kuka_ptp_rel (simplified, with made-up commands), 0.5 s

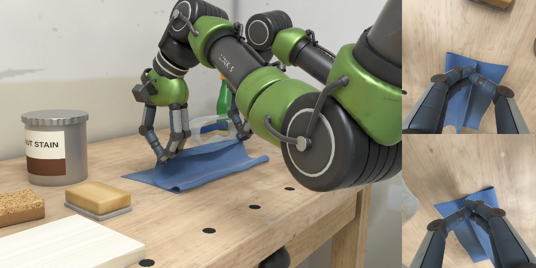R joints -1 19 102 -12 -83 -163, 617 -231 60, -1 0 -100, -95 31 1, 0, tips 0 -2 143, 12 0 146, -12 0 145. L joints -23 24 95 -18 -83 -155, 615 32 60, -1 0 -100, 99 10 -1, 0, tips 0 8 143, 12 -1 145, -12 -1 145. Torso joints 623. Camera 94 594 247, 60 -77 -19, -79 -62 2

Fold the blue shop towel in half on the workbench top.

R: PTP_REL {A1 0.18, A2 5.61, A3 -13.35, A4 -0.29, A5 7.63, A6 1.57}
L: PTP_REL {A1 1.91, A2 5.79, A3 -13.91, A4 0.50, A5 8.32, A6 0.80}
